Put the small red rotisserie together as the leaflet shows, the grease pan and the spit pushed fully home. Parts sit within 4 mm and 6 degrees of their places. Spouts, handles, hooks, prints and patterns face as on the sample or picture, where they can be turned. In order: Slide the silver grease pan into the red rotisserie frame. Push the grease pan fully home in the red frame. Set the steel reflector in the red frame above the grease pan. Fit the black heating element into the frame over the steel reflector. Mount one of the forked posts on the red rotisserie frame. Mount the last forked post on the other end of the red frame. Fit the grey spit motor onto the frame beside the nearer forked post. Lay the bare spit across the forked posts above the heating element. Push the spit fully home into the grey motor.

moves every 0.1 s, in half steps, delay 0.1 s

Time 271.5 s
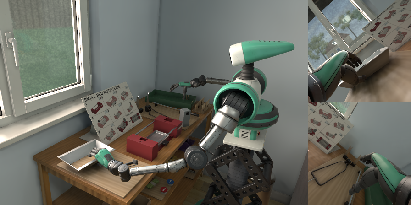C521 R553647676460591513414458529096t515488623i521606624m504606625r487607622l472604602e678616653 L437684502437562546545578456038t515480625i521426625m504426625r487425622l473424610e556651472

hold
hold
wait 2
L500498496
hold
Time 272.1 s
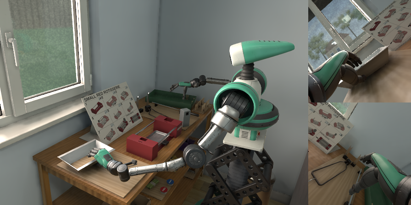C521 R553647676460591513414458529096t515488623i521606624m504606625r487607622l472604602e678616653 L436684502437562546545578456038t515480625i521426625m504426625r487425622l473424610e555650473

hold
hold
Lt500494500i500505500m500505500r500505500l500503500
hold
Lt500494500i500506500m500505500r500505500l500503500
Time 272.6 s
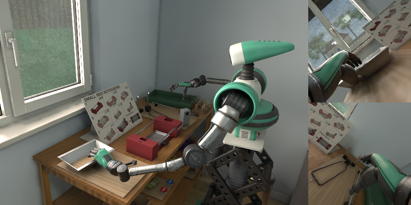C521 R553647676460591513414458529096t515488623i521606624m504606625r487607622l472604602e678616653 L436684502437562546545578456033t515477625i521429626m504429625r487428622l473425610e555650473

Lt500495500i500506500m500505500r500505500l500504500
Lt500495500i500506500m500505500r500505500l500504500
Lt500495500i500506500m500505500r500505500l500504500
Lt500495500i500506500m500505500r500506500l500505500
